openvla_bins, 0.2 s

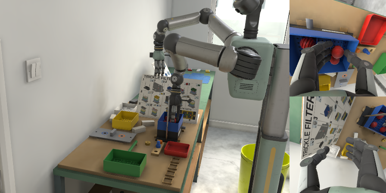R 85 -158 1927, -3 95 30, 18 30 -94, 44, tips 0 -32 145, 23 30 147, 0 30 147, -23 30 147. L 164 132 1687, -8 99 8, -17 7 -98, 34, tips 0 26 145, 23 -22 146, 0 -26 147, -23 -25 147. Base. Camera 739, 4 -96 -29

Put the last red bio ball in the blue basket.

128 128 128 128 128 128 90 128 128 128 128 128 128 128 128 128 128 128 128 128 139 130 128 128 128 60 128 128 128 128 128 128 128 128 128 128 128 128 128 128 128
